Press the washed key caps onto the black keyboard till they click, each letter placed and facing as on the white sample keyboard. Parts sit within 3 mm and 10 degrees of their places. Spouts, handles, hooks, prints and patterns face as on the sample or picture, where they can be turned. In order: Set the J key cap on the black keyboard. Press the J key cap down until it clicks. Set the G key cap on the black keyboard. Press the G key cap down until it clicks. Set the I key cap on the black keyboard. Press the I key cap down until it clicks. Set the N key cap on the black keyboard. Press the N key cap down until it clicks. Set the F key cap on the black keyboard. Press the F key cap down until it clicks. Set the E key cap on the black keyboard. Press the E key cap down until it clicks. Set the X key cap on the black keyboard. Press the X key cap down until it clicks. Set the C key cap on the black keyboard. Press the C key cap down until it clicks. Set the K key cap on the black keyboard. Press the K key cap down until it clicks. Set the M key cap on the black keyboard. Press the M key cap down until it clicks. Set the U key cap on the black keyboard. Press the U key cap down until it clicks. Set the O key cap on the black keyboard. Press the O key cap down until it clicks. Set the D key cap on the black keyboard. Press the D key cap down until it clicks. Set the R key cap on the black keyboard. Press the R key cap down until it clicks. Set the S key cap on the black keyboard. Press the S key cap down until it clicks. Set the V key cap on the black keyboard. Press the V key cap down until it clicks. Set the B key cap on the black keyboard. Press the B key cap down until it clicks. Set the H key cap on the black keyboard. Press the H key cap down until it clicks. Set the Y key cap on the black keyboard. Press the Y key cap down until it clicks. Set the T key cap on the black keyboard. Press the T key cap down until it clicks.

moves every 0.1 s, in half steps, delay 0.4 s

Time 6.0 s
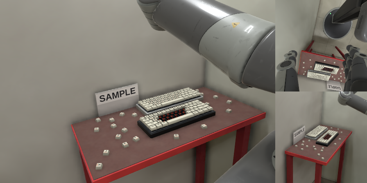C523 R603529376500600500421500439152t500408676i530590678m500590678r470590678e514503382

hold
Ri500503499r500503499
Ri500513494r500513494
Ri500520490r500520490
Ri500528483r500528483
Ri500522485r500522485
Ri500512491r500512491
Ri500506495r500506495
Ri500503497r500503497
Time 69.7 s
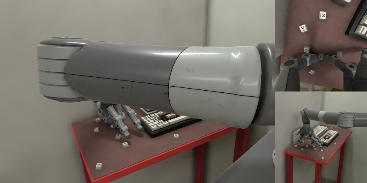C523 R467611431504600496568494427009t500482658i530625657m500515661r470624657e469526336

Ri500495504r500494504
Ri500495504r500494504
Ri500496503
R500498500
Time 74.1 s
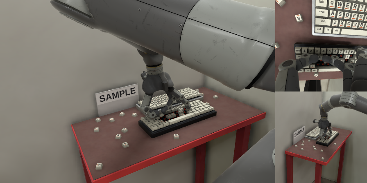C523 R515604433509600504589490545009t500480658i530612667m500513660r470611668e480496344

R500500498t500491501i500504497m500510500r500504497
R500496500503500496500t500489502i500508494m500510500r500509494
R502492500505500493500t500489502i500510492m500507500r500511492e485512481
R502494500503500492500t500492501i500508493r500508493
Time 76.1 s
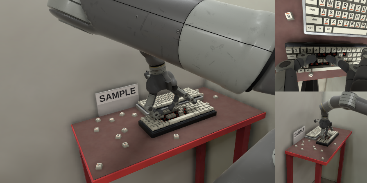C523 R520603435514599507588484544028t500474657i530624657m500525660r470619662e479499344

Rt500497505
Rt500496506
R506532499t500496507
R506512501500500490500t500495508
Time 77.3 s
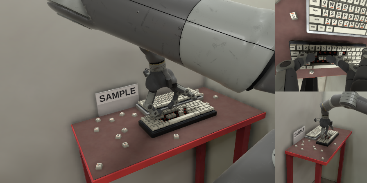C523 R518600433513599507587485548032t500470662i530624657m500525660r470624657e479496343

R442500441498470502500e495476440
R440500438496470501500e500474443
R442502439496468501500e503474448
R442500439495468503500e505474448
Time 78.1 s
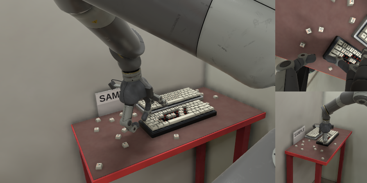C523 R493599407507599509556489582029t500473658i530624657m500525660r470624657e477483316

R442500439496468501500
R442502441496470501500e508490459
R442506439496470501500
R449514446496472499500
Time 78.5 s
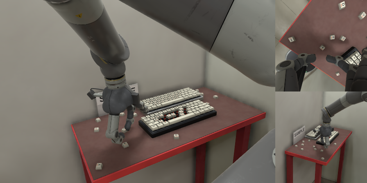C523 R480598393503600509535491593029t500473658i530624657m500525660r470624657e479478305

R457522456498478500500
R472532473498486502500
R486534487
R496524497500498500500
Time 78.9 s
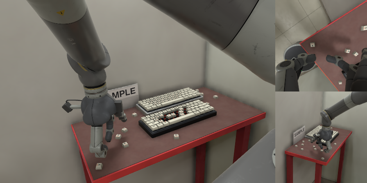C523 R467599380501600507512493599029t500473658i530624657m500525660r470624657e481475296

R500510498
hold
hold
hold
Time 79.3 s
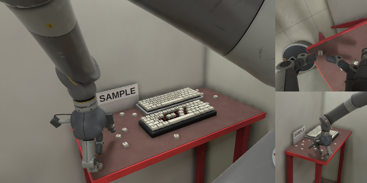C523 R462606374500600505503495600029t500473658i530624657m500525660r470624657e480477294

R500514500t500508500m500491500
R500528500500502502500t500511500m500488500
R500526500t500511499m500493499
R500514500500500500500t500503499m500494499
Rt500501500
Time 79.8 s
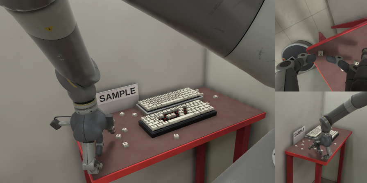C523 R462607374501600506502494600029t500473658i530624657m500525660r470624657e479477294

Rt500497500m500499500
Rt500499499i500496503m500498499r500496503
Ri500493506r500493506
Rt500502499i500492506m500496499r500493506
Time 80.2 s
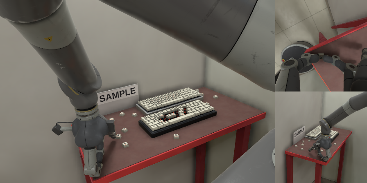C523 R462611374500600506503494600010t500483658i530624657m500515660r470624657e477480295

Ri500493505r500493505
Ri500493505r500493505
Rr500494504
hold
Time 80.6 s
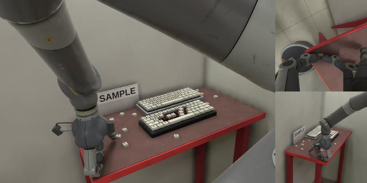C523 R462611374500600506503494600010t500481658i530620661m500513660r470620661e477480295

Ri500498502
R500498500e497504495
R500492500
R502486500
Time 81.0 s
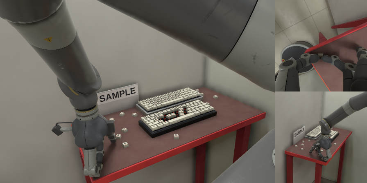C523 R462611374500600506503494600009t500481658i530612666m500513660r470612666e477480295

R504472503500498500500
R507460507500492500500
R518454515500480500500
R533456528500466500500
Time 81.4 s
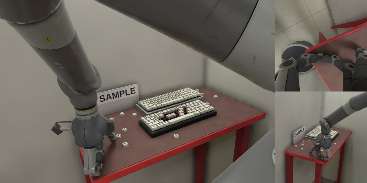C523 R462610374500600506503494600009t500481658i530611668m500513660r470611667e477480295

R545470541500452500500
R554486549500444500500e533464563
R556494551500442500500
R558498551500440500500
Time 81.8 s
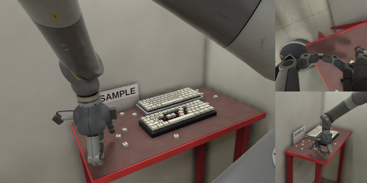C523 R465602377499600506492494599009t500481658i530611668m500513660r470611667e481474295

R558500551500440500500
R558500551502440500500
R558500549502440500500
R558498549500440500500e539488566
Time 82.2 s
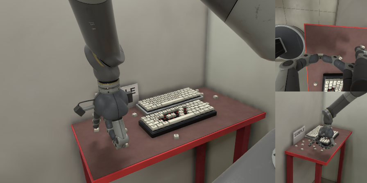C523 R476598387497600505451494587009t500481658i530611668m500513660r470611667e489465309

R558498551500438500500e537492564
R556500551500438500500
R558500551502440500500
R558500551502440500500
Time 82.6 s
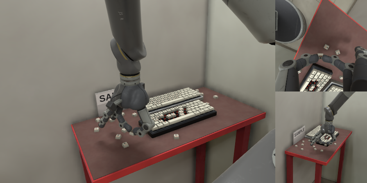C523 R489599398494600504417493555009t500481658i530611668m500513660r470611667e499459325

R558500549500440502500
R556500549500442502500
R551502546500448500500e533512545
R542506538500454500500e523514539
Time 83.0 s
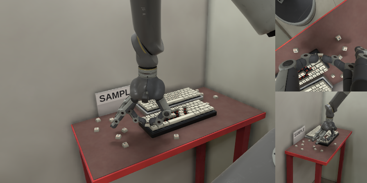C523 R502599410493600501401493511009t500481658i530611668m500513660r470611667e508458340

R530514526500468500500e517514531
R519518516500482500500
R509514508502490500500
R502506502
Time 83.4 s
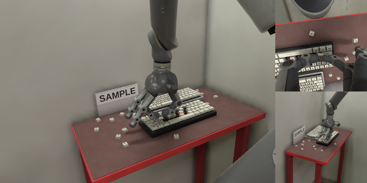C523 R513599420493600497405492469009t500481658i530611668m500513660r470611667e518459351

R500502500500500500500
R500500500
hold
hold
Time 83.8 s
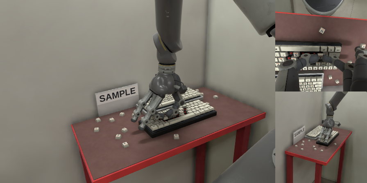C523 R517602423493600497410492456009t500481658i530611668m500513660r470611667e521462357

R502504498
R503508496
R502510498500502500500
R500506500
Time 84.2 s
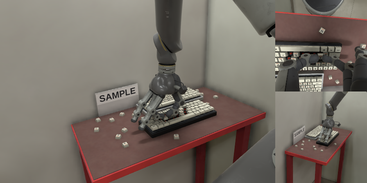C523 R517602423493600496410492456009t500481658i530611668m500513660r470611667e521462357

hold
hold
R500502500t500501499
Rt500501500m500499500
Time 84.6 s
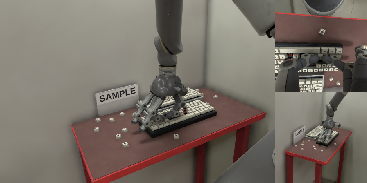C523 R518604423493600497410492457009t500481658i530611668m500513660r470611667e521462358

Rt500499500m500501500
Rt500498500m500503500
Rt500495500i500502499m500506500r500502499
R500498500t500491500i500508494m500511500r500507495
R500494498497500504500t500494500i500510492r500510493
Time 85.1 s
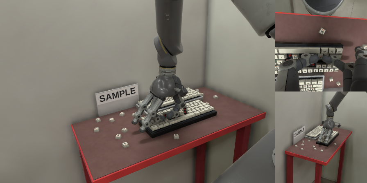C523 R517604423493600497410492457009t500481658i530611668m500513660r470611667e521463358

R498490498496500509500r500509493
R498492500496500509500i500507494r500506495
R500494500497500508500r500503497
Ri500503497r500505496
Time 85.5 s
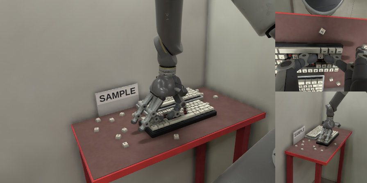C523 R517604423492600496410491457023t500475658i530615665m500521660r470615664e521463358

hold
R500500500
Rr500501499
R498500500
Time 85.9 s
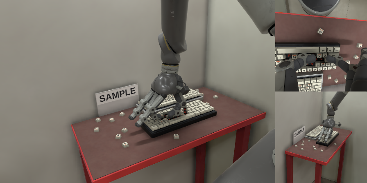C523 R517602422486599494411485457029t500473658i530623658m500525660r470621661e524462359

R485500493
R472500489
R474502489
R485504493
R494512497498500502500
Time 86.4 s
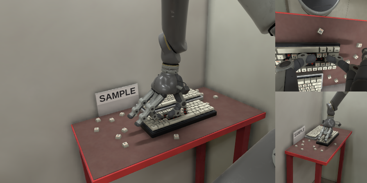C523 R517602423486599494411485457029t500473658i530624657m500525660r470625657e525462359

R498520498497500504500
R499530496
R499538494497498504500
R495536493t500496505
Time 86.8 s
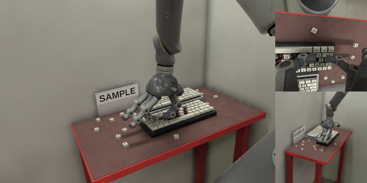C523 R512603420486599494411485457029t500473658i530624657m500525660r470625657e523461358

R493532493495500505500t500494508
Rt500493509
Rt500492510
R491528492t500490511
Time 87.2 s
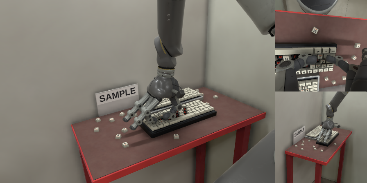C523 R513605421485599494411484457024t500477652i530624657m500525660r470625657e523463360

R491508492496498501500t500489512e494504501
R489488496498498500500t500488512e492494488
R488478500t500489510e498490487
R484476507499500504500
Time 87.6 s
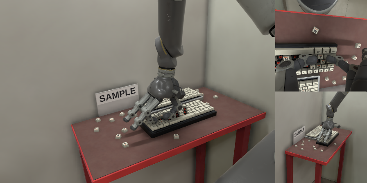C523 R513605421485599494411484458024t500478652i530624657m500525660r470625657e523463360

R456480518504500503500t500500499
R424486527506500503500t500506495
R407494532508500501500t500507494
R406500536510500502500
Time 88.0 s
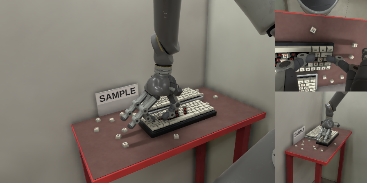C523 R511602420487599494411486457034t500468663i530624657m500525660r470625657e521461357

R404500535509500504500
R404500535509500504500e456530498
R404500537512500502500e452534495
R402500537512500502500e456536496
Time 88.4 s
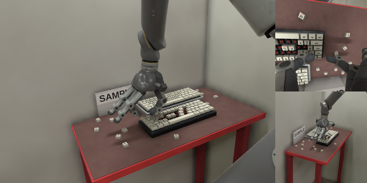C523 R496599426485599498411486457031t500470660i530624657m500525660r470625657e517463356

R404500535511500504500e460538499
R406502536509500504500
R417512532509500504500
R430524526509500504500
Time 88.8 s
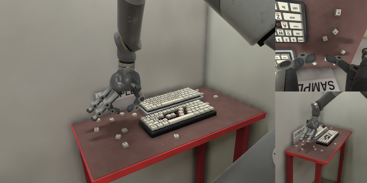C523 R475599434484599505411488456029t500472658i530624657m500525660r470625657e507470356

R458532517
R480534509
R495524505
R500510502
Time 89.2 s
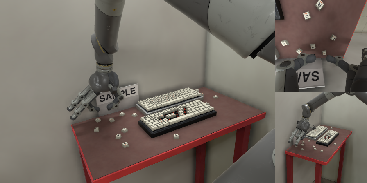C523 R455600442482598511411489455029t500473658i530624657m500525660r470625657e498480356

R502502500
hold
hold
hold
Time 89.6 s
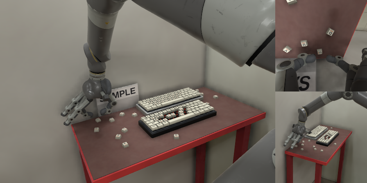C523 R448606444481597513411489455029t500473658i530624657m500525660r470625657e495487358

R502514498500498500500t500506500m500491500
R502528498t500510500m500488500
R502526500t500510500
R500514502t500508499
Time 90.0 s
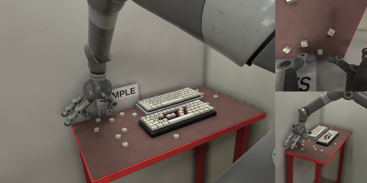C523 R449607444481597513411489455029t500473658i530624657m500525660r470625657e495486358

R500506500t500499499i500499501m500497499r500498502
Rt500498499i500496504m500496498r500495504
Rt500499499i500494505m500495498r500494505
Rt500501499i500492506r500494505
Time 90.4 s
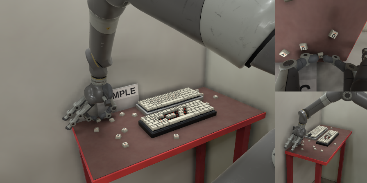C523 R449611444481597513412489454010t500481659i530624657m500514660r470625657e495488360

Ri500492506m500497499r500493505
Ri500494505r500494505
Ri500495504r500495504
Rr500496503
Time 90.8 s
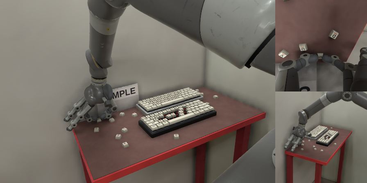C523 R449612444481597513412489454010t500479658i530620661m500513660r470620661e495489360

Rr500499500
R500498500
R500496500r500499500
R500492500
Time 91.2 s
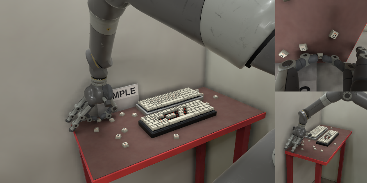C523 R449611444481597513412489454010t500480658i530612667m500513660r470613666e495489360

R500486500
R502470498
R509456498500502500500e501474482
R527450495500508500500
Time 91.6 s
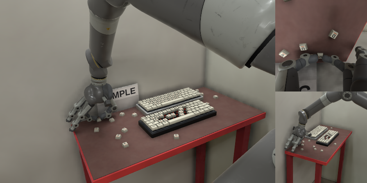C523 R449611444481597513412489454010t500480658i530611667m500513660r470612667e495489360

R549454487500516500500
R573470481500528500500
R586490477500540498500
R590500476500550498500
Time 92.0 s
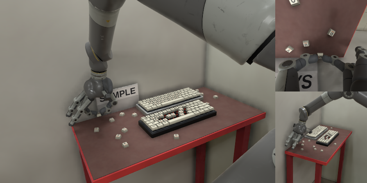C523 R450604444481597514411489455010t500480658i530611667m500513660r470611667e496485358

R586500477498556500500
R583500479498558500500e488486463
R581500478500558498500e481492462
R579502478500558498500e480496466
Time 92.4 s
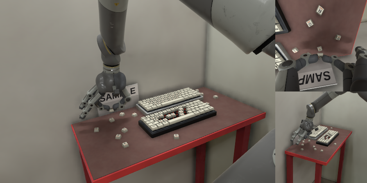C523 R467599440485597519403489478010t500480658i530611667m500513660r470611667e499474351

R581500478498558498500
R583500479498558498500
R581500478500558498500
R581502480500558498500
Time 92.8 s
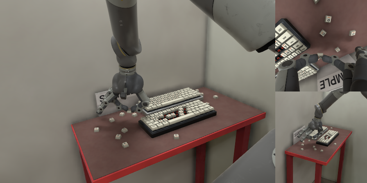C523 R485598435494597523403488523010t500480658i530611667m500513660r470611667e498469343

R581502480498558498500
R572502483498552500500e477522492
R562506485500544500500e478522496
R545514488500532498500e483520503
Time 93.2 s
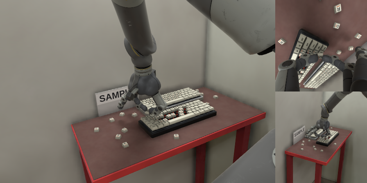C523 R504598430504597523423489563010t500480658i530611667m500513660r470611667e495469338

R528518493498520498500
R513516496
hold
R500502500500500500500
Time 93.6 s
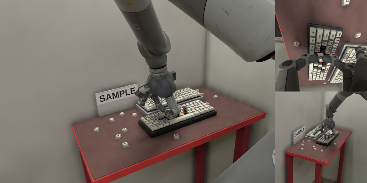C523 R519599426512597520452489587010t500480658i530611667m500513660r470611667e491472336

hold
hold
hold
R498500502496492497500
R497502504494484497500
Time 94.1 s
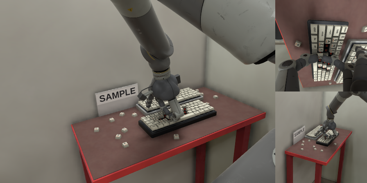C523 R522602425514597518457490590010t500480658i530611667m500513660r470611667e489475338

R498504502496488497500
R500504500
R500504500
R502504500
R502504500
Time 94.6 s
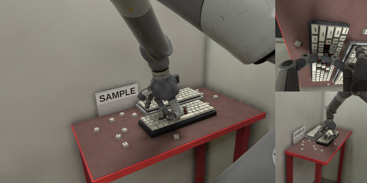C523 R521602426514598517452492587010t500480658i530611667m500513660r470611667e490475339

hold
hold
hold
R500502500t500501500m500499500
